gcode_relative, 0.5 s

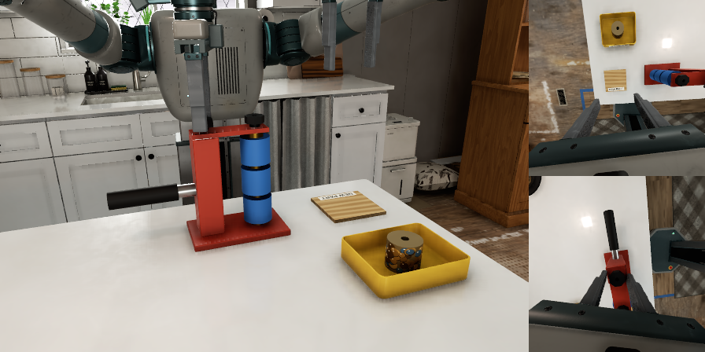R 570 -62 226, 0 0 -100, -98 21 0, 46. L 518 232 309, 0 0 -100, 17 -98 0, 80. Base. Camera 1287 -101 388, -92 19 -35, 21 98 -2

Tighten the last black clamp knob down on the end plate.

T1 G91 G1 X-0.3 Y-0.1 Z0.4 A0.1 B0.2 C59.9 S46.4
